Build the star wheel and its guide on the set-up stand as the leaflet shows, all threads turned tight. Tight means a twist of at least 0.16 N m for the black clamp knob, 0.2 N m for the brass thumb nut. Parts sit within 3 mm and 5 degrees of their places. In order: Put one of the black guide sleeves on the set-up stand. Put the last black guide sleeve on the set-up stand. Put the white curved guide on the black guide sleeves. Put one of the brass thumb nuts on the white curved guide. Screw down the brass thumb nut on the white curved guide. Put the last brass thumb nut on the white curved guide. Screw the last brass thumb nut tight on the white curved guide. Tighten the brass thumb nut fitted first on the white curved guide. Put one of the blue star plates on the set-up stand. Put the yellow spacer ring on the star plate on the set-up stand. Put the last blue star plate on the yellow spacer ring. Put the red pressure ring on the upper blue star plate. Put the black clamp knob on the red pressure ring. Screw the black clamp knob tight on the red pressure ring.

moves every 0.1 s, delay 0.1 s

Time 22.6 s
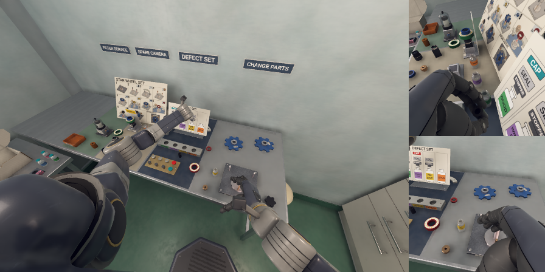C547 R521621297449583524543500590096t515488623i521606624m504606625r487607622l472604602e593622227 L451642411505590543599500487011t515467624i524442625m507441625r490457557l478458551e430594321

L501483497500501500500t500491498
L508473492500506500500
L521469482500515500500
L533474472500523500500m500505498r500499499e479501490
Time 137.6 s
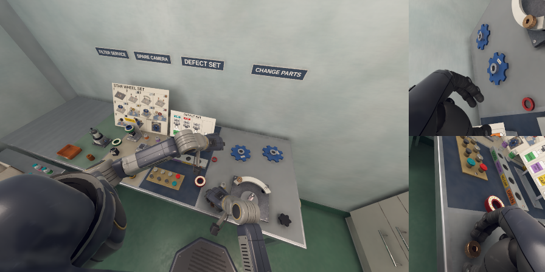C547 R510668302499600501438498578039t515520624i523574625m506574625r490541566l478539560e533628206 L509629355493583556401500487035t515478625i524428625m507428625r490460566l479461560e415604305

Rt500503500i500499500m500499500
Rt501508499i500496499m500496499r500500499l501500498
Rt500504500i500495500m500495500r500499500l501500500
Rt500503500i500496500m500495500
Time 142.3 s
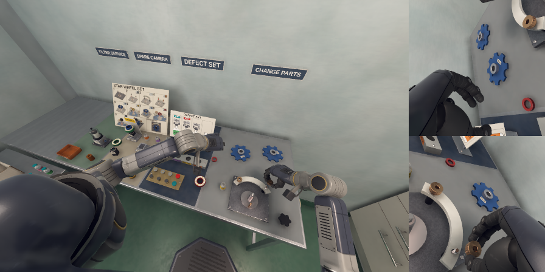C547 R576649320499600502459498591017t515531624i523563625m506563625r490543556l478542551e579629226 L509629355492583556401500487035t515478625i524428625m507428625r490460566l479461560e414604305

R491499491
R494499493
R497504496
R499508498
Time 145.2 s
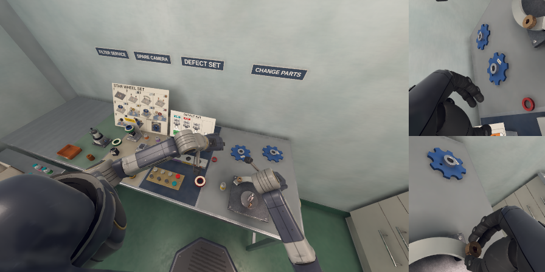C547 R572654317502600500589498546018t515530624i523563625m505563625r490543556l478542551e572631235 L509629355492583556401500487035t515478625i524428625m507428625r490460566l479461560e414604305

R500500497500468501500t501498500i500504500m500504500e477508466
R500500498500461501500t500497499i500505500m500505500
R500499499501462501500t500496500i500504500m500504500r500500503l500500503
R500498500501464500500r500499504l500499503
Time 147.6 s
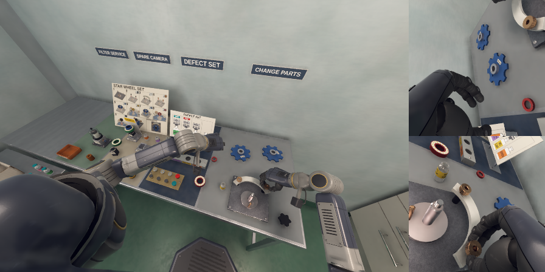C547 R572654317499600501442499581016t514531624i524563625m506563624r490540562l479539556e581628225 L509629355492582556401500487035t515478625i524428625m507428625r490460566l479461560e414604305

R499499500500558499500m500493497r500501497l500500498
R499499500500553499500
R499499500500545499500
R499499500500539499500t504520493i499491497m500494497r500501498l500501499
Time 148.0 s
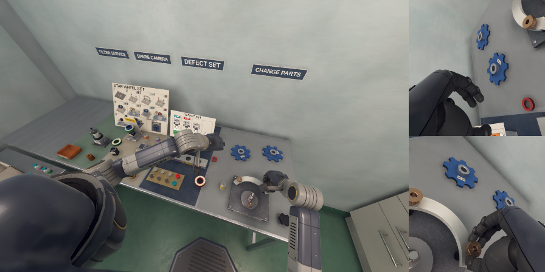C547 R572654317499600501522499598016t515531624i523563625m506562624r490541558l479540553e552634222 L509629355492583556401500487035t515478625i524428625m507428625r490460566l479461560e415604305

R499500499500537499500
R500500499500538499500
R500499500500539499500t505520493i498490496m500493497r499501499l500501499
R500498501500534499500t503512496i499494498m500495498r500501499
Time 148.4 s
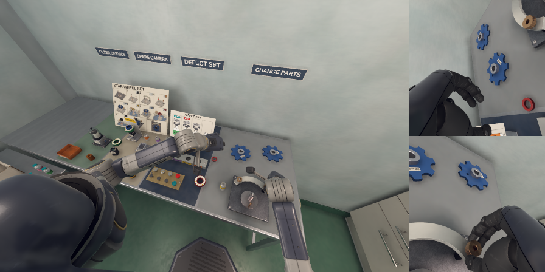C547 R572654317500600501572499569016t515532624i524563625m506563624r490542557l479541552e563633225 L509629355492582556401500487035t515478625i524428625m507428625r490460566l479461560e414604305

Rt500502500i500499500m500499500r500499500l500500501
R501499500500497499500t500499500i500501500m500501500r500499501l500499501
R500499499499477499500t501498500i500503500m500503500
R500500498499464500500t501498499i500504500m500504500
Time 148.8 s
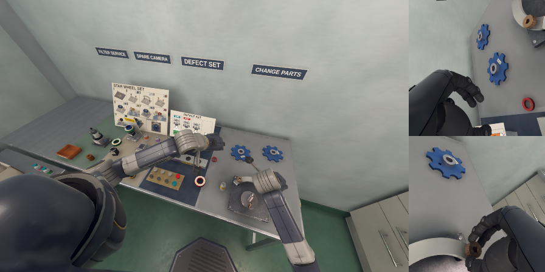C547 R572654317501600501588499548019t513529625i524563625m506563625r490541557l478541552e571631233 L509629355492583556401500487035t515478625i524428625m507428625r490460566l479461560e414604305

R500500498500460500500t500496499i500506500m500506500r500500501l501500501
R500499499501460499500t500496500r500498503
R500498500501460499500r500499506l501499505
R501499500501457499500m500501501
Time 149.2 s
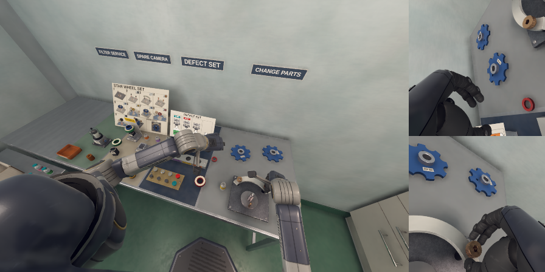C547 R572654317500600501548499588029t514525624i524569625m506569624r490541558l479540553e553634222 L509629355493582556401500487035t515478625i524428625m507428625r490460566l479461560e414604305

R501500499500451500500l500499503
R501501498500445500500r500500502l500500502e565494505
R502500498500442500500r500500502l500500502
R501501497500441500500r500500502
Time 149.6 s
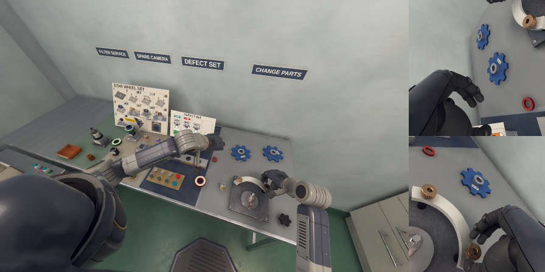C547 R572653317500600502479499598031t514524624i524570625m506570625r490540564l479539557e565633223 L509629355493583556401500487035t515478625i524428625m507428625r490460566l479461560e415604305

R500500498500440501500l500500502
R499499499499440501500t501504500i500496500m500495500r500500501
R499498500499440500500
R499499500500440500500t500504500i500496500m500495500
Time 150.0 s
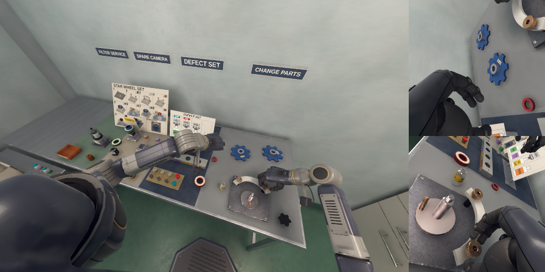C547 R572654317499600501411499545030t515525624i524569625m506569625r490540566l478539560e594621234 L509629355492582556401500487035t515478625i524428625m507428625r490460566l479461560e414604305

R499499499500440501500t500504500i500496500m500495500
R499499499500459501500i500496500
R499499499500505500500t500501500i499500500m500499500e501500496
R500500497500544499500t501508498i499497499m500496498r500500499l501500498e495522460
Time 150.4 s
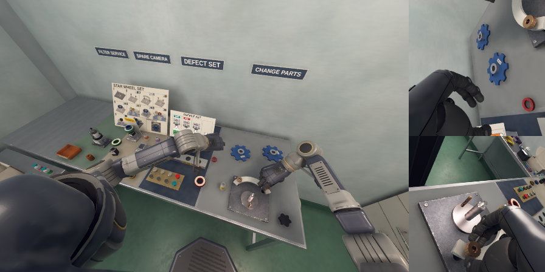C547 R572654317498600499405498468020t515528624i524564625m506563626r490540566l478539560e602608254 L509629354492583556401500487035t515478625i524428625m507428625r490460566l479461560e414604305

R501500497501558500500t502517495i499493498m500493497r500500497
R500499498501560500500t503521493i499491497m500491496l501500497
R499499499500560500500t503519494r500500497
R498499499500560500500t503519494i499490497m500489495r500500497l501500497
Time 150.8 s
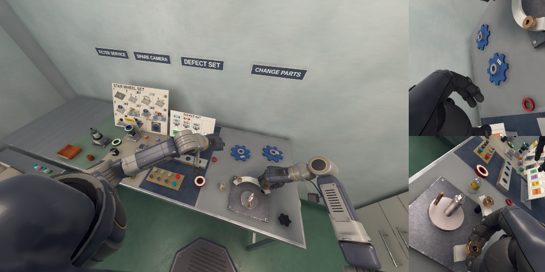C547 R572654317499600501409498541017t514531624i523563625m506563625r490540564l479539558e595620235 L509629354492582556401500487035t515478625i524428625m507428625r490460566l479461560e414604305

R498499499500561500500t504519494r500500497
R499499500500560499500r500500497l500500498
R499498500500559499500r500500497l500500498
R499498499500556499500
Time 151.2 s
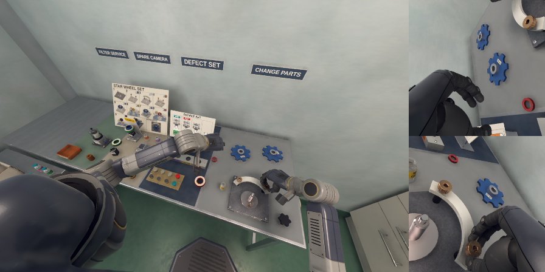C547 R572654317499600501475499597016t514531624i524562625m507562625r490540560l479539555e566632222 L509629355492582556401500487035t515478625i524428625m507428625r490460566l479461560e414604305

R499498499501548499500t504520493m499490496r500501498l500501498
R499499499501540499500
R499499499500538499500
R499499499500539500500r499501499l500501499
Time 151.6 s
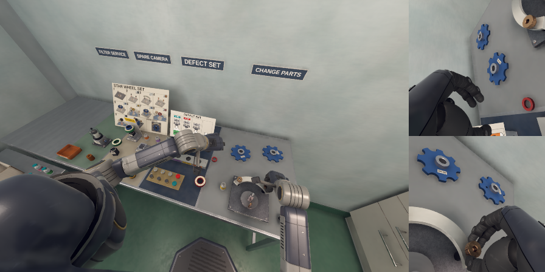C547 R572654317500600501545499589016t514531624i524562625m506562625r491540558l479540552e550634221 L509629355493583556401500487035t515478625i524428625m507428625r490460566l479461560e415604305

R500499500500540499500
R500499500500537499500
R500498501501524499500i498491497r500501499l500501499
hold
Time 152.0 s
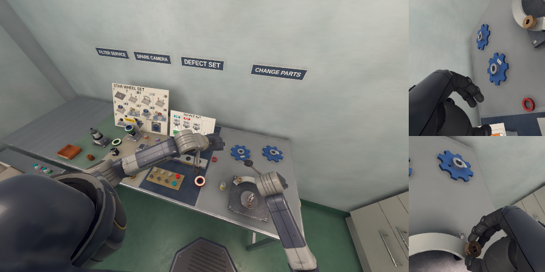C547 R572654317501600500586499551016t515531624i524562625m506561625r490541557l478541552e570631232 L509629355492582556401500487035t515478625i524428625m507428625r490460566l479461560e414604305

R500498500
hold
Rt504516495i499493498m500492497r500501500
R500498500500499500500t501505499i500498499m500497499
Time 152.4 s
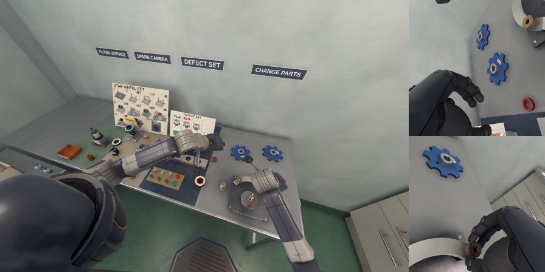C547 R572654317501600501590498544016t515531624i524562625m506561625r490542556l478542551e572631235 L509629355492582556401500487035t515478625i524428625m507428625r490460566l479461560e414604305

R500498500500495500500t500499500i500501500m500501500r500499500
R500499499500482500500t500498500i500502500m500502500r500499500
R500500499500468500500t500498500i500503500m500503500
R499500498500462500500t500497500i500505500m500504500
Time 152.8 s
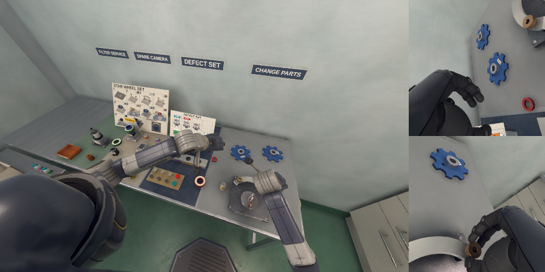C547 R572654317501600500584499554020t514528624i524563625m506563625r490542556l478542551e569632231 L509629355492583556401500487035t515478625i524428625m507428625r490460566l479461560e414604305

R499498499501461500500t500496500i500505500m500507500r500500503l500498504 L500499498
R500498500501461500500m500505500r500499503l500499503
R501499500501461499500r500499507l501498506
R501500499500455499500l500500503
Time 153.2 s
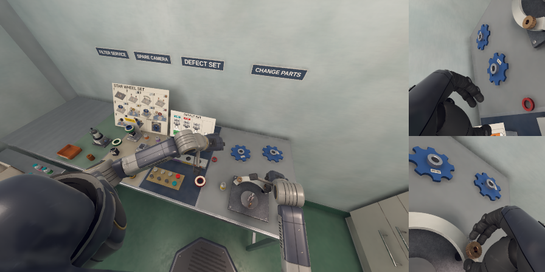C547 R572654317500600501541499591030t515524624i524569625m506570625r490541559l478540554e552634222 L509629355493582556401500487035t515478625i524428625m507428625r490460566l479461560e415604305

R501501498500448500500l500500503e553497503
R502500498500443500500r500500502l500500502
R502501497500441500500r500500502
R501500498500440501500r500500502
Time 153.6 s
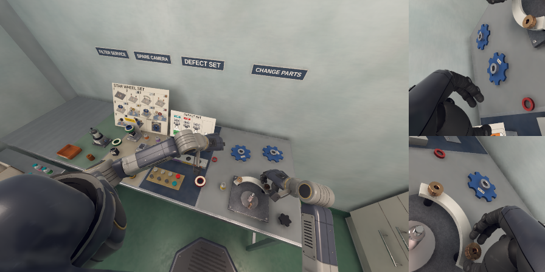C547 R572654317500600501468499595031t515523624i524569625m506570625r490540564l478540558e570632223 L509629355493583556401500487035t515478625i524428625m507428625r490460566l479461560e415604305

R500499498500440501500t500502500i500499501m500497500l501499501
R499498499500440500500t500505500i500497501m500495500
R499499500500440500500i500496500m500495500
R499499500500441500500t500504500i500494500m500495500
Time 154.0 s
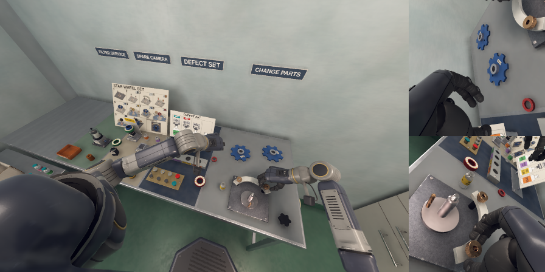C547 R572654317499600501406499534028t515525624i524568626m506568625r490540566l479539559e597619236 L509629355492582556401500487035t515478625i524428625m507428625r490460566l479461560e414604305

R499499499500444501500t500504500i500494500m500495500
R499499499500481501500t500504500e504486520
R500499499500528500500t501506499i499498499m500498499
R500499497500553499500t501513496i498494497m500495497r500500497l500500498
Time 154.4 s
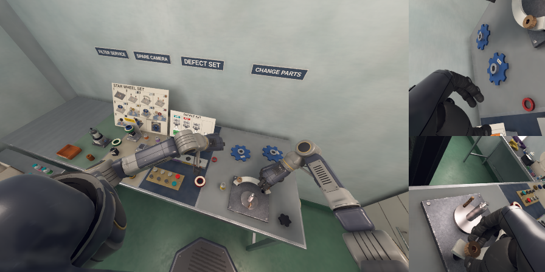C547 R572654316498600499405498470019t515529625i525563626m506563626r490540566l479539559e603607253 L509629354492583556401500487035t515478625i524428625m507428625r490460566l479461560e414604304

R500500497500559500500t503517495i498492497m500494497
R499499498500560500500t504518494i499491497m500493497r500500497l501500497
R499499498500560500500t506518494m500492496r500500497e454533456
R498499499500559499500i498490497r500500497l501501498
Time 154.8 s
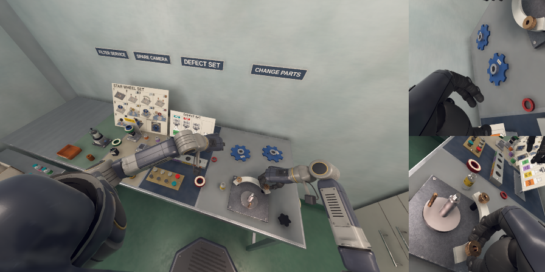C547 R572654317498600500414498551017t513531624i524563625m506562625r490540563l479539557e592622232 L509629354492582556401500487035t515478625i524428625m507428625r490460566l479461560e414604305

R498499499500558499500m499491496r500500497l500500498
R498498499501557500500t505518494m499492497r500500497l500500498
R498498500501555499500
R498498500500550499500m500493497r500501497l500501498
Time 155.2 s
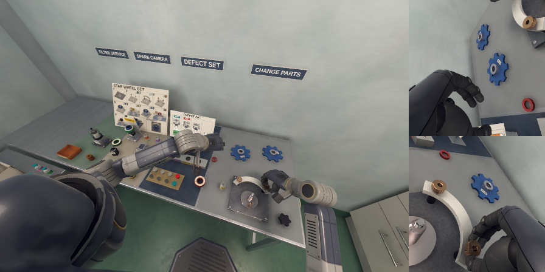C547 R572654317499600501484498599016t514531624i524563625m506561624r491540560l479539554e563633222 L509629355492582556401500487035t515478625i524428625m507428625r490460566l479461560e414604305

R498498500500543499500
R498499499500538499500
R498499499500537499500r499501499l500501499e543499508
R499499499500538499500
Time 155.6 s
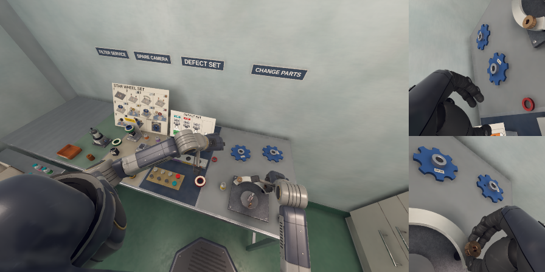C547 R572654317500600501549499587016t514530624i523563625m506561624r491541557l479540552e551634221 L509629355492583556401500487035t515478625i524428625m507428625r490460566l479461560e415604305

R499499500500539499500
R499498501500535499500t503512496i499493498m500496498
R499498501500519499500t500503500i500498500m500499500
R500498500500500500500t500499500i500501500m500501500
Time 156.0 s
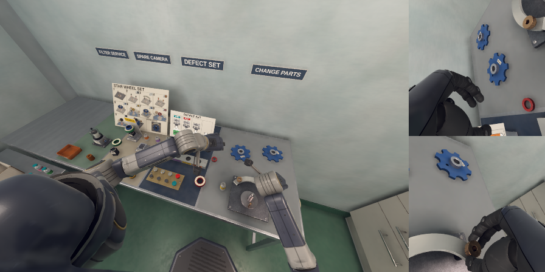C547 R572654317501600500587499549017t514530624i523563625m506561624r490542557l478541552e571631233 L509629355492582556401500487035t515478625i524428625m507428625r490460566l479461560e414604305

R500499499500479500500t501498500i500503500m500502500
R499500499500465500500t501498500i500504500m500504500e473507467
R499499498500461500500t501496500i500505500m500506500r500499501l500499501
R500498499501462500500i500504500m500506500r500500503l501498503
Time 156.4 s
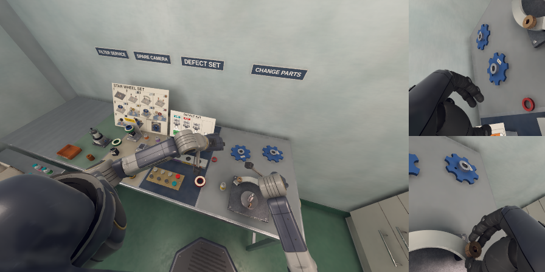C547 R572654317501600500573499568022t513528624i524566625m506564625r490542557l478541552e565633226 L509629354492583556401500487035t515478625i524428625m507428625r490460566l479461560e414604305

R501498500501463499500t501497500r500499504l501498505
R501499500501462499500r500499507
R501501499500455500500
R502501498500447500500m501500501r500500504l500500502e555497504
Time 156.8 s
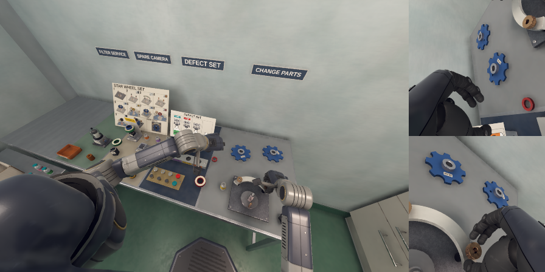C547 R572654317500600501525499597031t514524624i524569625m506570625r490540561l479539556e551634221 L509629355493583556401500487035t515478625i524428625m507428625r490460566l479461560e415604305

R502500498500443500500l500500502
R501500498500441500500
R500500498500440500500r500500501l500500502
R499499499500440501500t501503500i500496500m500496500
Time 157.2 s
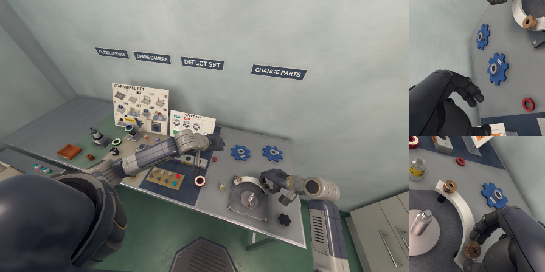C547 R572654317500600501446499584031t514524624i524570625m507570626r490540565l479539558e578629225 L509629355492582556401500487035t515478625i524428625m507428625r490460566l479461560e414604305

R500499499500440501500t501505500i500495500m500494500
R500499499500440500500i500495500m500494500
R499498500500441500500t500504500i500495500m500495500
R499498500500447500500t500504500i500496500m500499499
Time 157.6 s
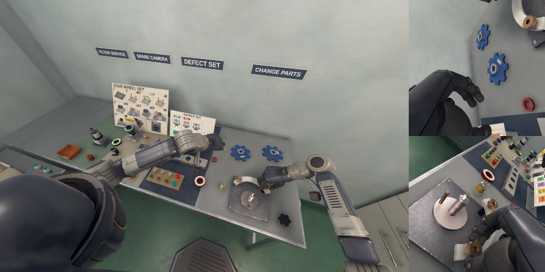C547 R572654317499600500401499510022t515528624i524565625m507565626r490540566l478539560e599615243 L509629354492582556401500487035t515478625i524428625m507428625r490460566l479461560e414604305

R500499499500486500500t500502500i500498500m500498499e504489515
R500500498500531500500t500509497i499495498m499495498r500500498l501501498
R500500497500554500500t501517495i498491497m499491497r500500497
R500499497500560500500t502517494l501501497
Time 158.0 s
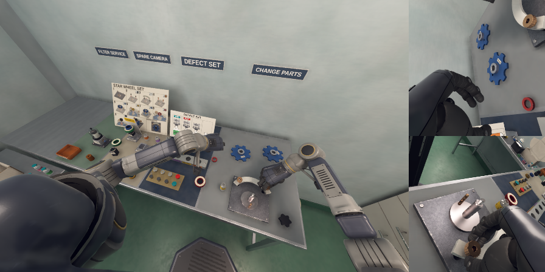C547 R572654316499600499401499489019t515529624i524563626m506562625r490540566l479539559e602611248 L509629354493583556401500487035t515478625i524428625m507428625r490460566l479461560e414604304

R500499498500560500500t504519494i499491497m500491496r500500497e464534451
R499500499500560500500m500490496r500500497l500500498
R498499499500560499500r500500497l500500498
R498499499500560499500r500500497l500500498
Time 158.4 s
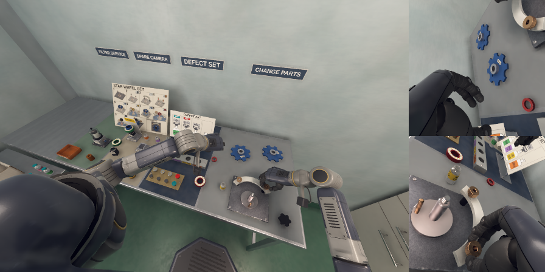C547 R572654317498600500429498571016t514531624i524562625m506562625r490540562l479540556e586626227 L509629354492583556401500487035t515478625i524428625m507428625r490460566l479461560e414604305

R499499500500558499500
R499499499500557499500i498491497r500501497l500501498
R499499499500551499500
R498499500500542499500
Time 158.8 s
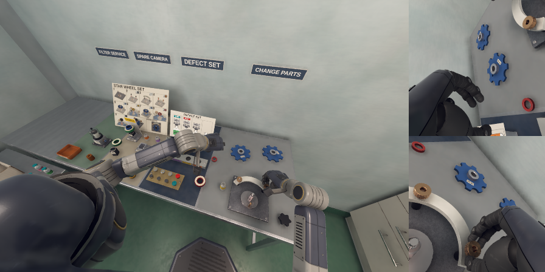C547 R572654317499600501509499600016t515530624i524562625m506561625r490540559l479540554e554634222 L509629355492582556401500487035t515478625i524428625m507428625r490460566l479461560e414604305

R498499499500537499500r500501498l500501498
R499500499500537499500
R499500499500539499500
R499499499500540499500r499502499
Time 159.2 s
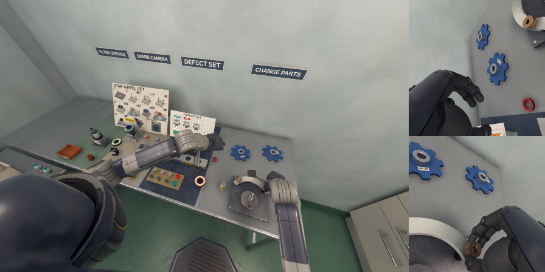C547 R572654317500600501564499577016t515530624i524562625m506561625r490541556l478542551e559634223 L509629355492582556401500487035t515478625i524428625m507428625r490460566l479461560e414604305

R499498500500530499500
hold
R500499500500503500500
hold
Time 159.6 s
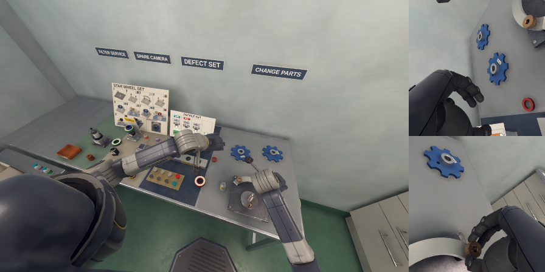C547 R572654316501600501590498544016t514530624i524562625m506561625r490543556l478542551e571631234 L509629354492583556401500487035t515478625i524428625m507428625r490460566l479461560e414604305

Rm500492496
Rt502509498i499496499m500496499
R500498500500498499500t500499500i500501500m500501500
R500499500500487500500t500498500i500502500m500502500
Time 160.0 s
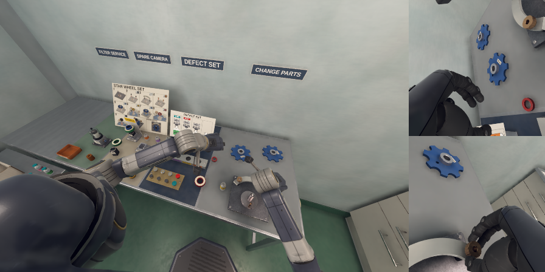C547 R572654317501600501590499544017t514530624i524562625m506562625r490543556l478542551e571631235 L509629355492582556401500487035t515478625i524428625m507428625r490460566l479461560e414604305

R500500499499472500500t500498500i500503500m500503500
R499500498499463500500t500497500i500504500m500504500
R499499498500461500500t500496500i500505500m500506500r500498502l500499502
R500499499501461500500i500504500r500499504l501498503
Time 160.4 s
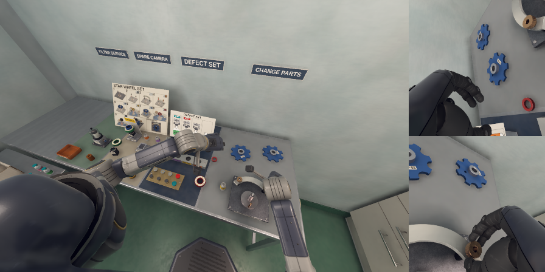C547 R572654317500600500564500577025t514526624i524566625m506566625r490543556l478542551e563633225 L509629355492583556401500487035t515478625i524428625m507428625r490460566l479461560e414604305

R501499500501461500500r500498507l501498506
R501499500501458500500l501499503
R501500499501451499500r500500504e536499502
R501501498501444500500r500500502l500500502
